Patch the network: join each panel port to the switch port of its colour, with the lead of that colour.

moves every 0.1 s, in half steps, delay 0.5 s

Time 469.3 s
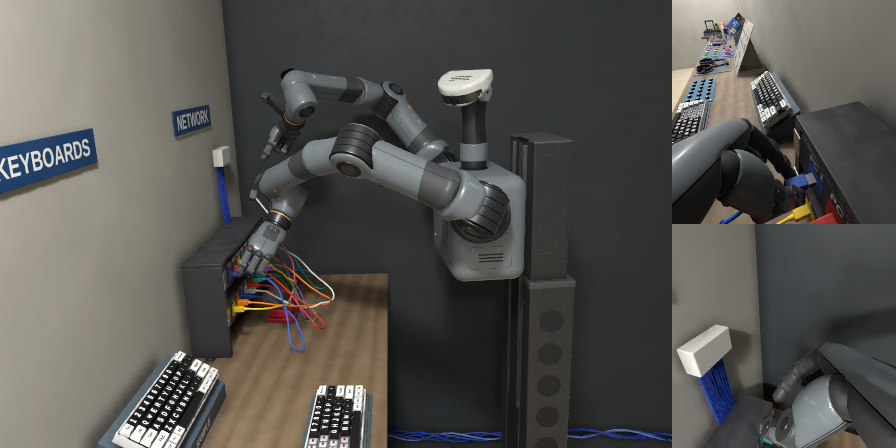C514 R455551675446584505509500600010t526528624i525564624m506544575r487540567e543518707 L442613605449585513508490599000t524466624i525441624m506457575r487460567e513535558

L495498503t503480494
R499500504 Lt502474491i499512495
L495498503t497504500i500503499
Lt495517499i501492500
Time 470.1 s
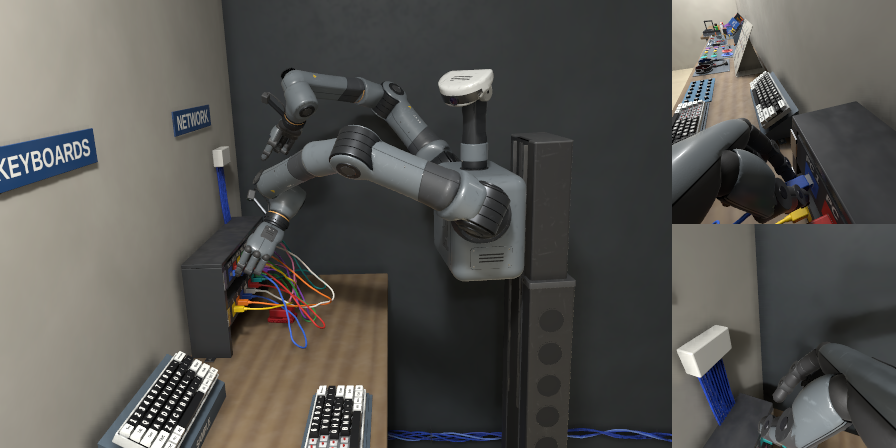C514 R455551675446584505509500600010t526528624i525564624m506544575r487540567e543519707 L441613605449585513508490599002t526468625i524443624m506457575r487460567e512536559

Lt506490502i500501500
Lt504491501i500502500
Lt500495500i500502501
Lt498498499i500501501
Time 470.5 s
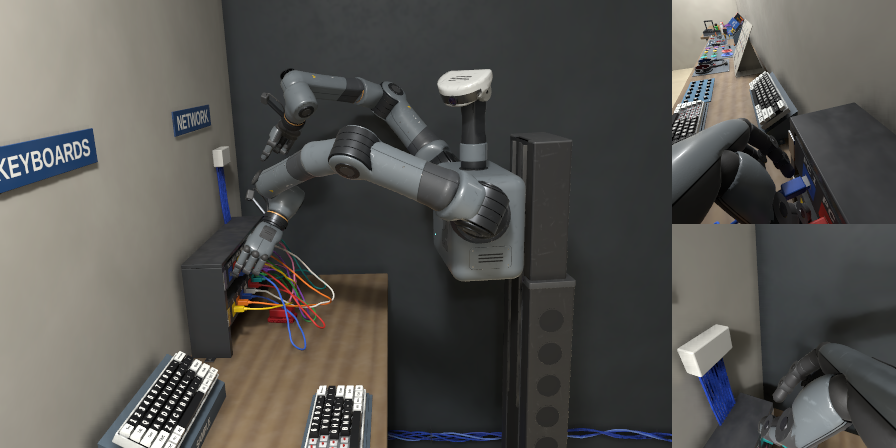C514 R455551675446584505509500600010t526528624i525564624m506544575r487540567e543519707 L440613605449585513508490599020t522483624i525435623m506457575r487460567e512536559

hold
hold
Lt500500499
hold
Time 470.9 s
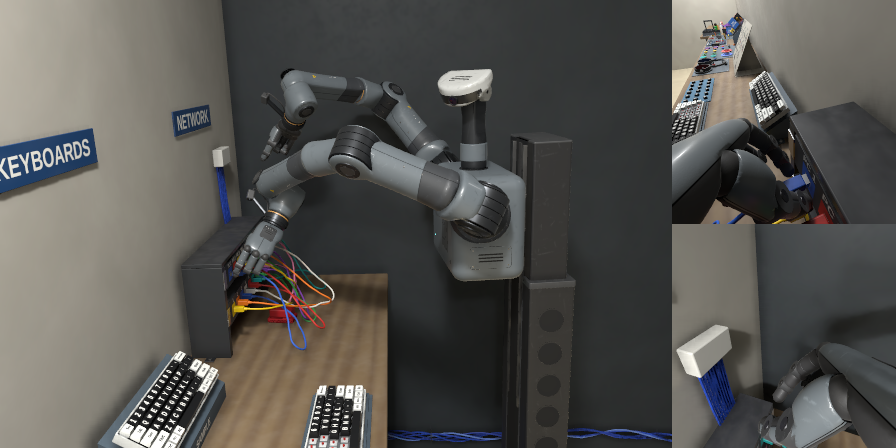C514 R455551675446584505509500600010t526528624i525564624m506544575r487540567e543519707 L440613606449585513509490599011t527474626i525435623m506457575r487460567e512536559

L506502499496500501500i500500501
L516504499491500503500
L522506500489500504500
L522506502487500506500
L514504501
hold
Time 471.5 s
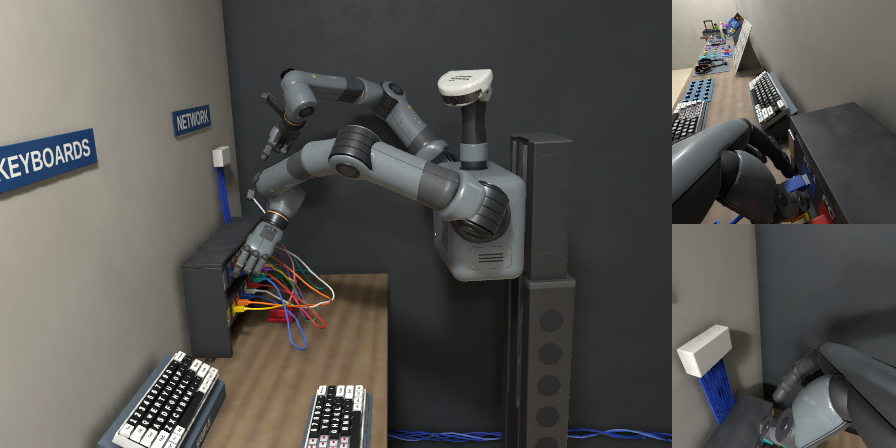C514 R455551675446584505509500600010t526528624i525564624m506544575r487540567e543519707 L440613605449585513508490599009t526472624i525436624m506457575r487460567e512536559

L500500498
hold
Lt500497500i500504500
Lt500488499i499513497
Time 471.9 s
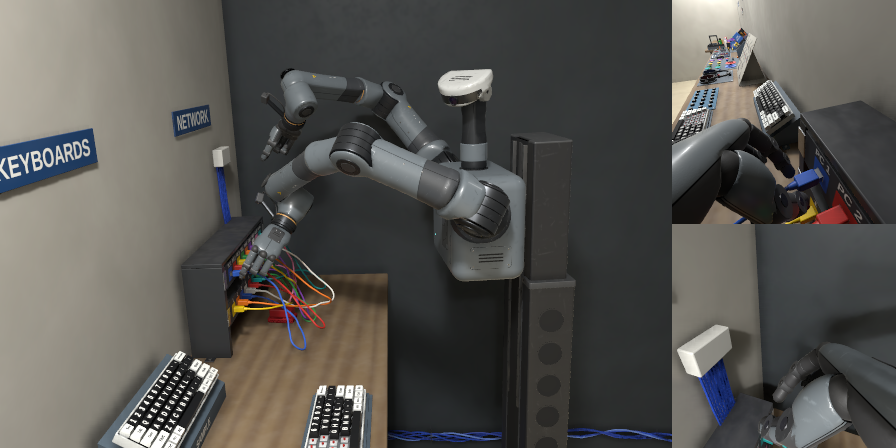C514 R455551675446584505509500600010t526528624i525564624m506544575r487540567e543519707 L445614605446584506509499600010t526472624i525436625m506457575r487460567e513535562

Li499513497
hold
Lt500489498i499511496
Lt500485497i499514494
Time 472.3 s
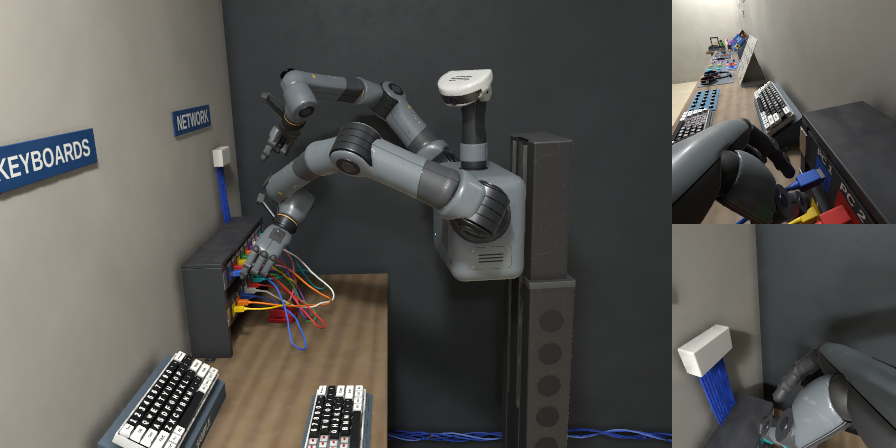C514 R455551675446584505509500600010t526528624i525564624m506544575r487540567e543519707 L445614605446584506509499600009t526472624i525436625m506457575r487460567e513535562

Lt501481496i499515493
Lt502478494i499516492
Lt502476492
L498500500t503478491
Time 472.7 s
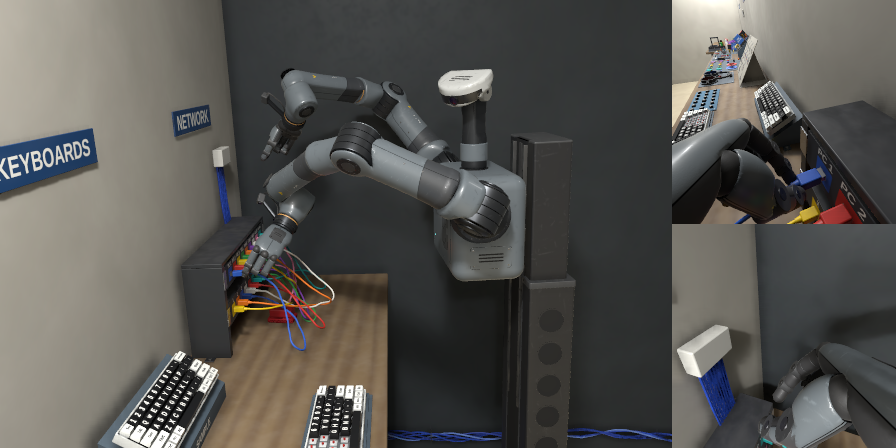C514 R455551675446584505509500600010t526528624i525564624m506544575r487540567e543519707 L445614605446584506509499600000t525466624i524445624m506457575r487460567e513535562

hold
hold
hold
L492500501
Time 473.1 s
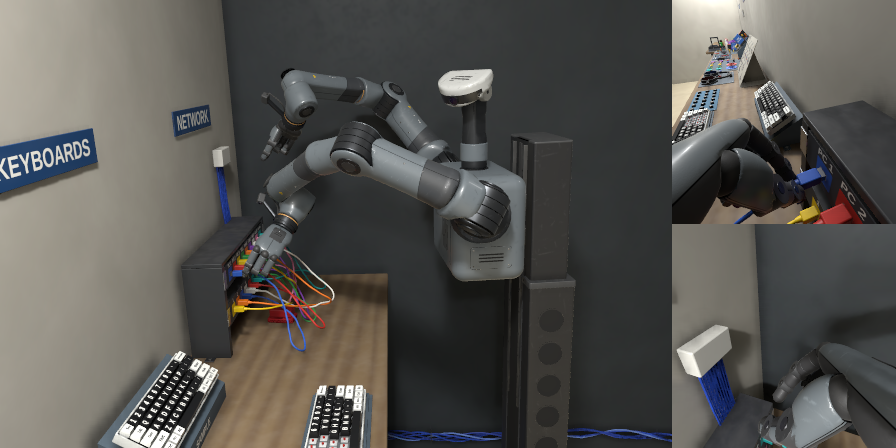C514 R455551675446584505509500600010t526528624i525564624m506544575r487540567e543519707 L445614605446584506509499600000t524463625i524445624m506457575r487460567e513535562

L486500501
L482500501
L478500500t501498498i499506498
L473502501t502497497i499510496
L469502501t503494496i499514495
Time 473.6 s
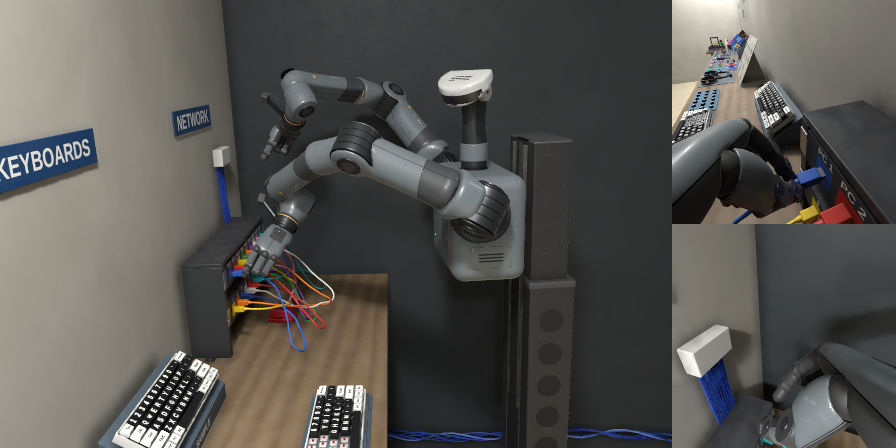C514 R455551675446584505509500600010t526528624i525564624m506544575r487540567e543519707 L445614605446584506509499600000t525462625i524445624m506457575r487460567e513535562

L467502502t505489495i499515494
R493504505 L466502508t506485494i499515493
L462500509t507479494i499516492
L457500511
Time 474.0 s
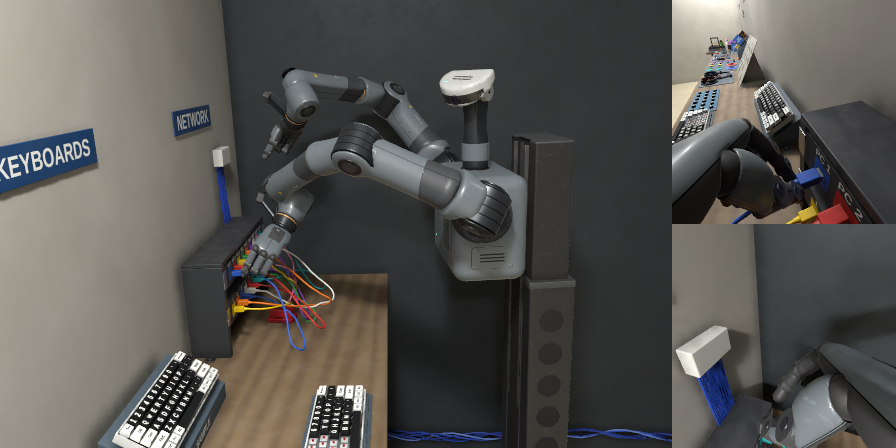C514 R456551675445584505509500600010t526528624i525564624m506544575r487540567e543519707 L444614605447584506509499600000t524463625i524445624m506457575r487460567e513536563

hold
L460500509
R483510505 L477500506
L493500505t505481494i500505498
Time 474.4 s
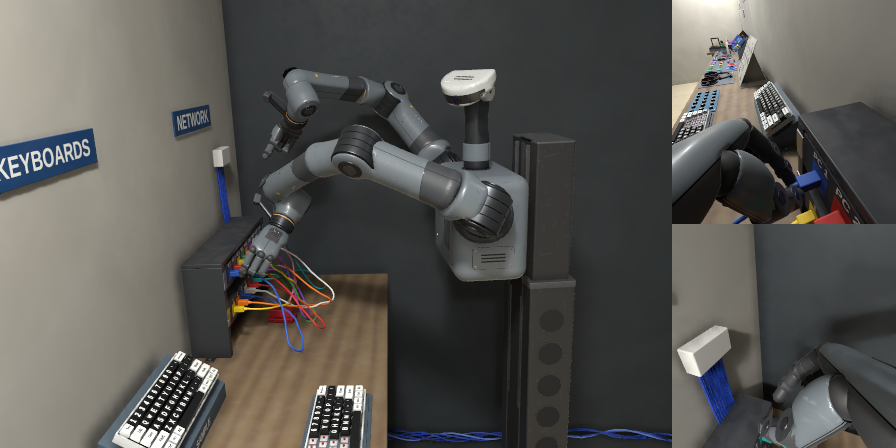C514 R457550674445583505509500600010t526528624i525564624m506544575r487540567e543519707 L443614604447585505508499600000t524466624i524448623m506457575r487460567e512537563

L497502506i499508496
R493504503 L495500503t505482493i499512494
R498500498 L494500499i499517492
Lt506483493
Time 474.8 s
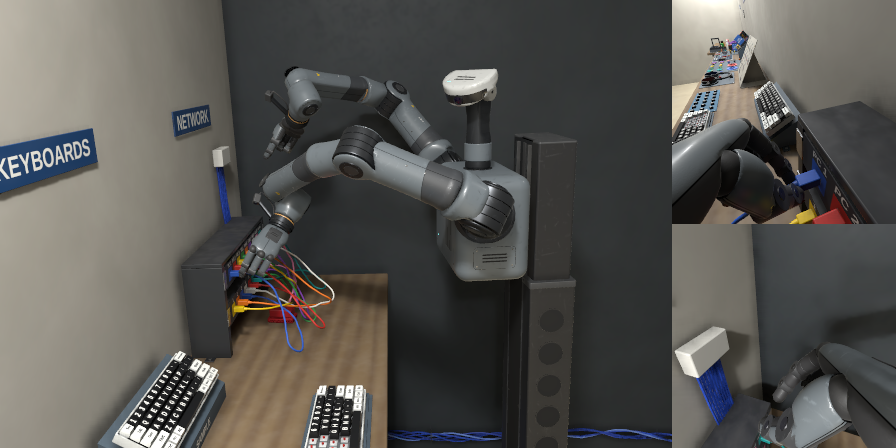C514 R457550674445583505509500600010t526528624i525564624m506544575r487540567e543519707 L443614605447585505508499600000t523464624i524446623m506457575r487460567e512537563

R496502497
R496502499 Lt501490496i500502499
L492498499t501515500i501492500
Lt502515498i501492500
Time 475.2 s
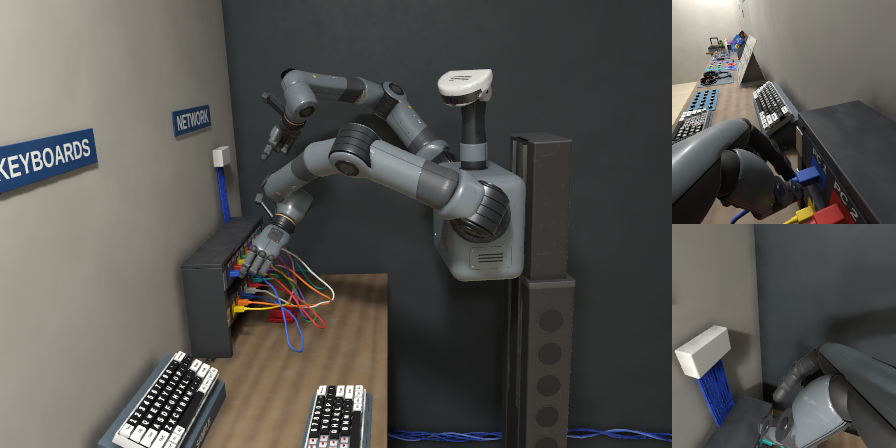C514 R455551676446584505509500600010t526528624i525564624m506544575r487540567e543519707 L444614606446584505509499600000t525461624i524442624m506457575r487460567e512536563

L494500499t504516498i501492500
R500500500 Lt501509499i501493499
R502500502 L502500502t498499501i500498500
Lt498495502i500502501
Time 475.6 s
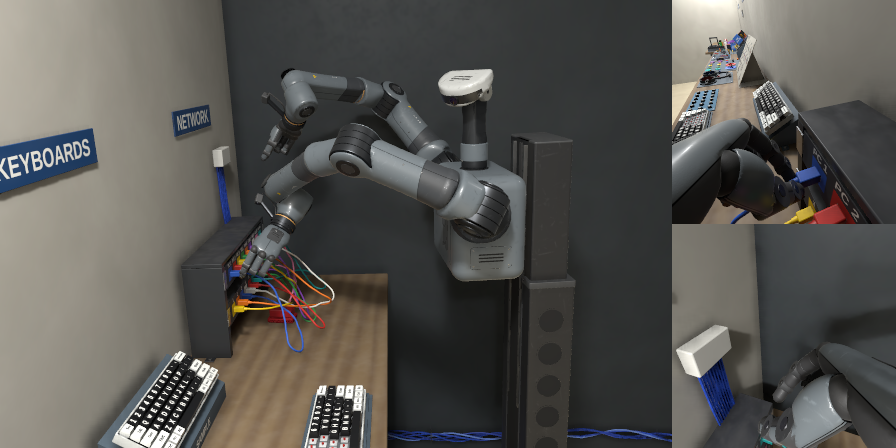C514 R455551675446584505509500600010t526528624i525564624m506544575r487540567e543518707 L444614605446584506509499600000t525461624i524443624m506457575r487460567e512536563

hold
Lt500496501
hold
hold
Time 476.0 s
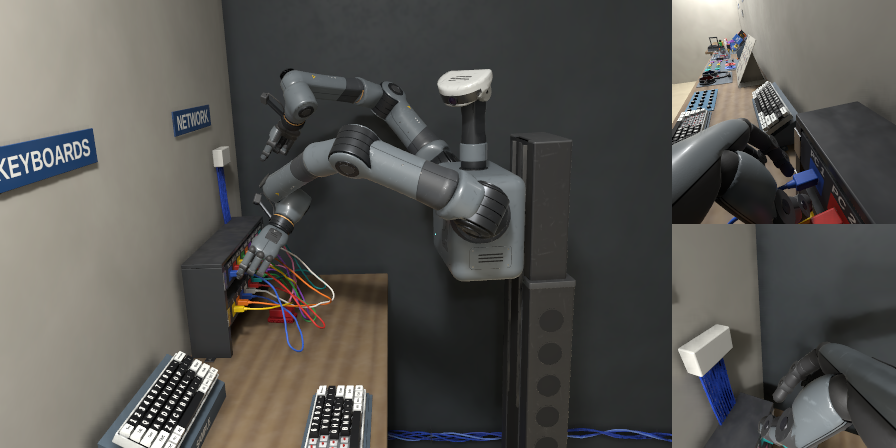C514 R455551675446584505509500600010t526528624i525564624m506544575r487540567e543518707 L443614605446584506509499600016t528478622i525433623m506457575r487460567e512536562

Lt499500500
hold
hold
L513490498
